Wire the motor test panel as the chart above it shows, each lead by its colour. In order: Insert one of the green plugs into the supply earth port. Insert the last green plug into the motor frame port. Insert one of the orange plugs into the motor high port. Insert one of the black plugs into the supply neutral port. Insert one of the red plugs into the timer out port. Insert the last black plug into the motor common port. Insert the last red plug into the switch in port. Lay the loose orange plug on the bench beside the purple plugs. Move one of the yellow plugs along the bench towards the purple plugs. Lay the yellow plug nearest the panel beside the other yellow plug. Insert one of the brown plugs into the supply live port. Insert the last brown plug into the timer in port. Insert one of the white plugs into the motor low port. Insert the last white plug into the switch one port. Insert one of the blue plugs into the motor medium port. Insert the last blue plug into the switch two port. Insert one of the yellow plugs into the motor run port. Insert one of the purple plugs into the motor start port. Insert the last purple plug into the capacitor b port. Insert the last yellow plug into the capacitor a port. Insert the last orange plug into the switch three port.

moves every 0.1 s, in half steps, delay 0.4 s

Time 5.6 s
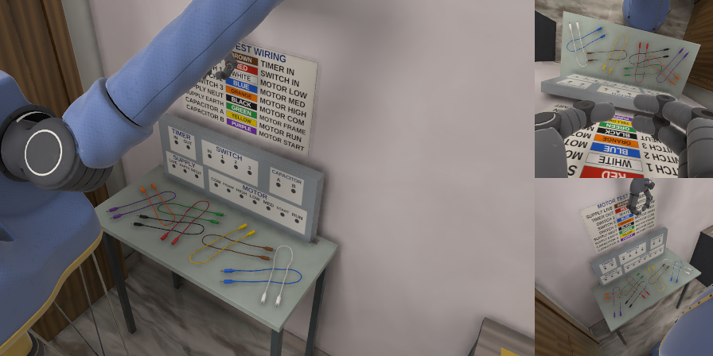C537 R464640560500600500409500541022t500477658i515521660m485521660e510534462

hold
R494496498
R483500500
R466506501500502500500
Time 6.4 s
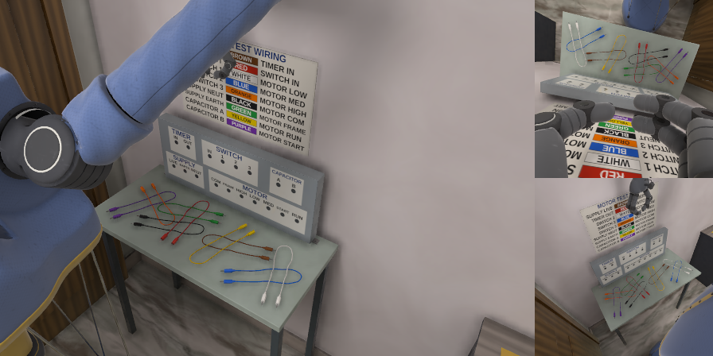C537 R461641561500600501409500542022t500477658i515521660m485521660e509534464

R394544517500506500500e470512576
R397548519500506500500e465514580
R398552522501506503500e464520584
R401552524501506503500
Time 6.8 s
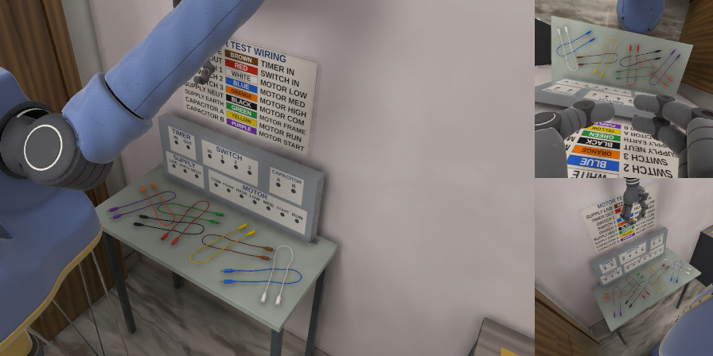C537 R442648562501600500410501544022t500477658i515521660m485521660e504533477

R403554526502504501500
R403556528502504501500e453532587
R411552527502504501500e451530578
R423542520502504501500e460528565
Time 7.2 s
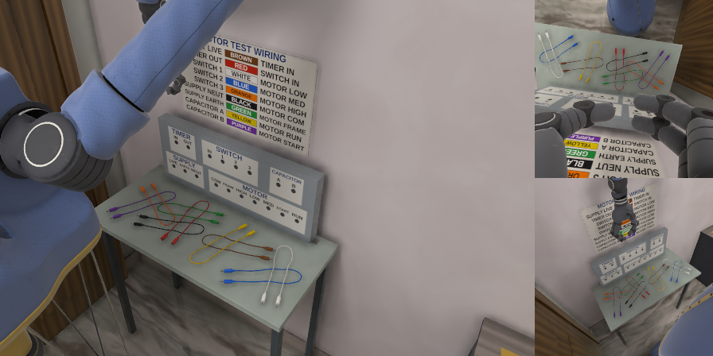C537 R422658567501600500412501548022t500477658i515521660m485521660e496535491

R442530514e472524548
R462520510501502503500e483520532
R481510504
R493502500
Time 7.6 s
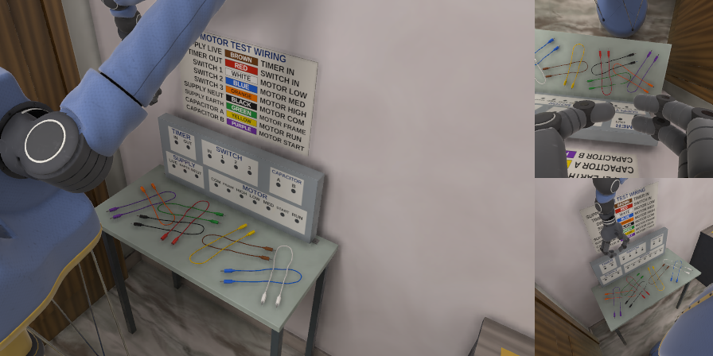C537 R400672573501600500414501551022t500477658i515521660m485521660e481541514

hold
hold
R507512497501506498500
R521528495501516498500
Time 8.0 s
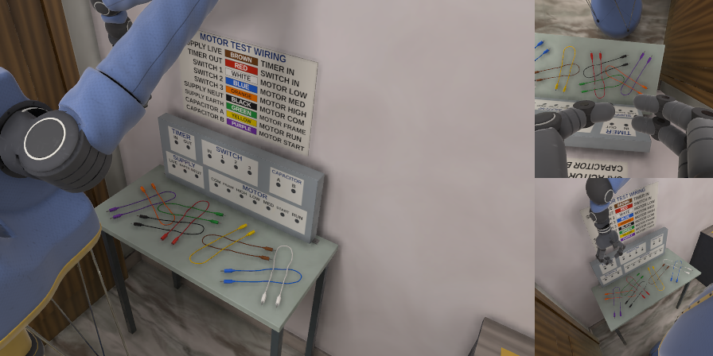C537 R395675574500600500415500552022t500477658i515521660m485521660e478544518

R537548492503524499500
R551566489503532499500e547550498
R562582487503540499500e550558498
R569590484504544498500e556566497
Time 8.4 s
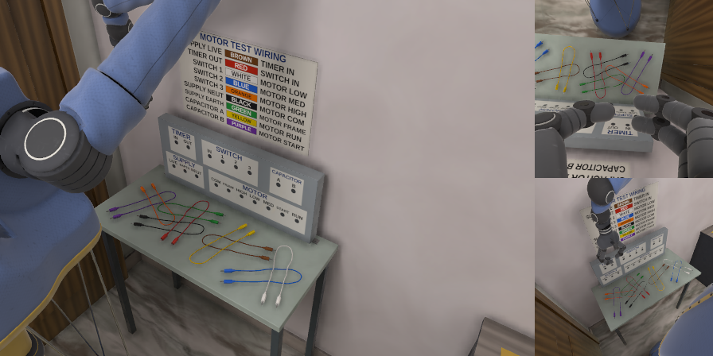C537 R398678574501600500418500557022t500477658i515521660m485521660e480546518

R569592484505544496500e553572497
R566592485505544496500e552572494
R569594484504536498500e550572491
R569592484502522497500e547566488
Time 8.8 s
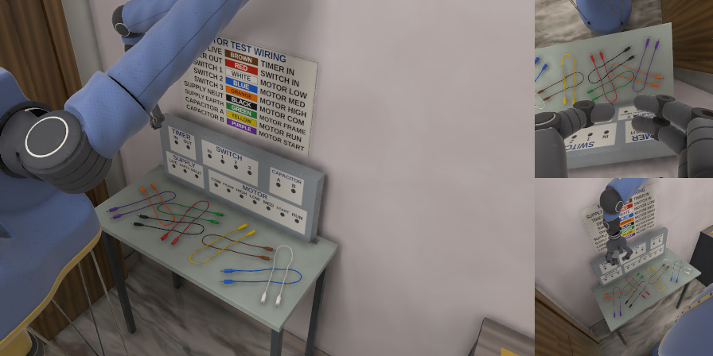C537 R412696572501600502438499578022t500477658i515521660m485521660e491558518

R572592484503510495500e546568486
R571592485505504496500e548568479
R568592486e544568479
R566592485504500498500e538568480
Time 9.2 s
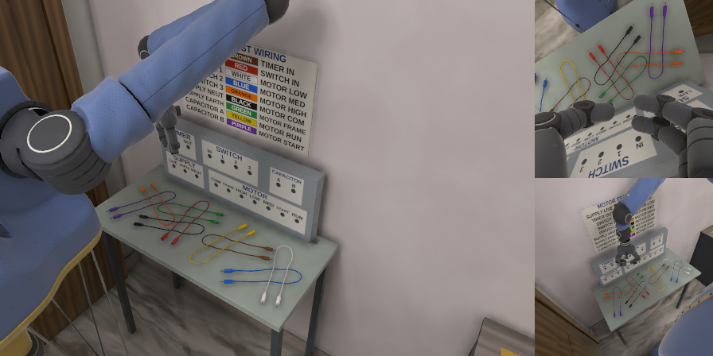C537 R428718569504600503460498592022t500477658i515521660m485521660e501573517

R559594487505504496500e532570485
R551592489502514497500e530572489
R536590493502528497500e516576501
R525590495502542497500e510578507
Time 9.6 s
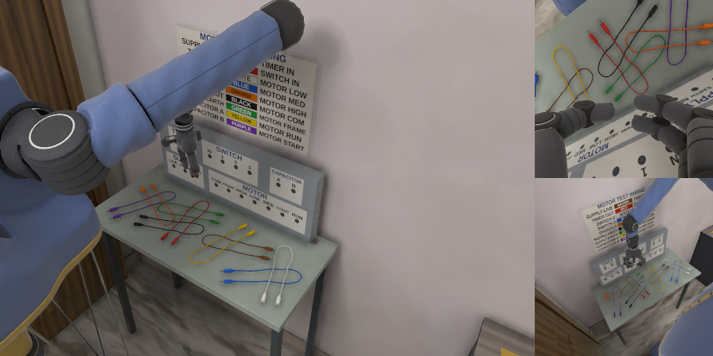C537 R443737566505600505462497592022t500477658i515521660m485521660e509584514

R512586496501546498500e500578514
R504582498501544498500e498576513
R498580499501540498500
R496574499503538499500
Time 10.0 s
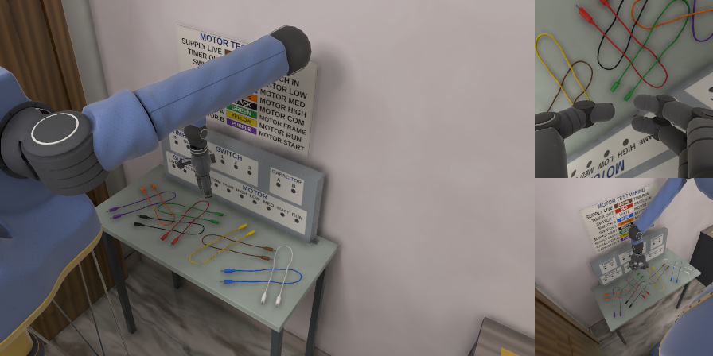C537 R455761564509600505482497598022t500477658i515521660m485521660e514604513

R496558499503532499500e525622464
R498542499500522500500e530618453
R502522497500512500500e514564473
Re501516496
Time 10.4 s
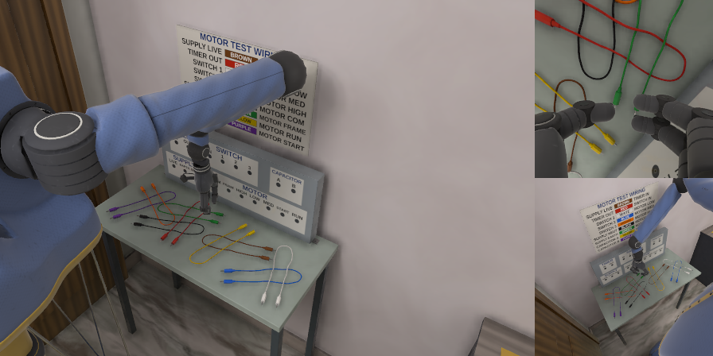C537 R455779564510599502514496599022t500477658i515521660m485521660e513620516

hold
hold
hold
hold
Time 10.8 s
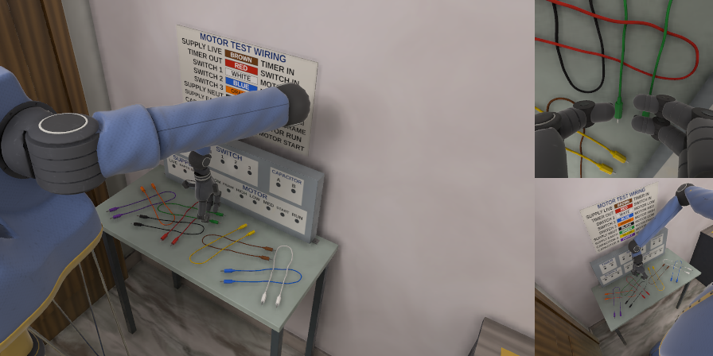C537 R456785564510599501525497597022t500477658i515521660m485521660e516636511

hold
R500496500
hold
hold
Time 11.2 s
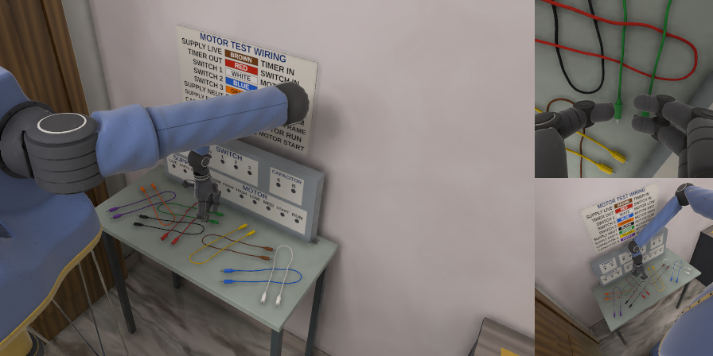C537 R455785564510599501524496597022t500477658i515521660m485521660e516636511

hold
R499510494500502500500e510528482
R500520490e513554470
R501526488501502498500e509548477
R498526492e501528491
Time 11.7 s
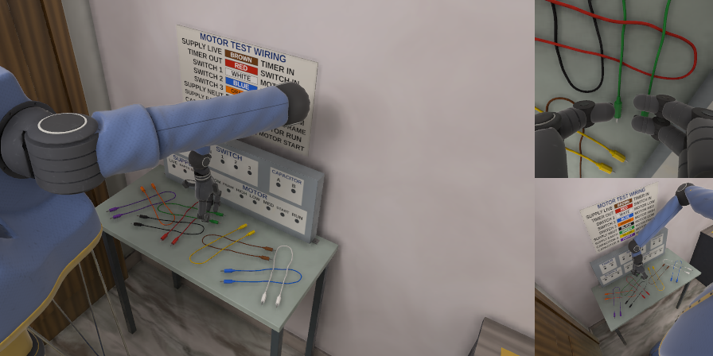C537 R456785564510599501524496597022t500477658i515521660m485521660e517635511

R496524495e498516499
R497518498
R497508501
hold
